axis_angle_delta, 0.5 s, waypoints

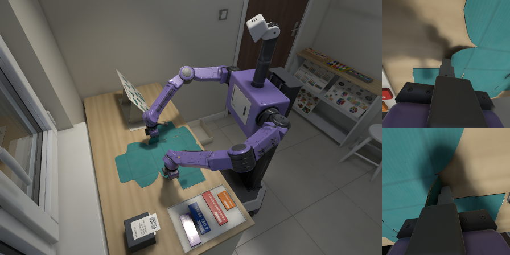R 613 -149 754, 1 -1 -100, 15 -99 1, 0. L 565 163 775, 4 -19 -98, 15 -97 19, 0. Base. Camera 653 797 1746, -22 -70 -69, -96 28 2

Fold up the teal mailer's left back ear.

right position: -0.1 0.5 -0.1; rotation: 1.00 -0.05 -0.03 0.9
left position: 1.3 -7.8 3.2; rotation: 0.96 0.27 -0.01 2.9
base: 0.0 0.0 0.0
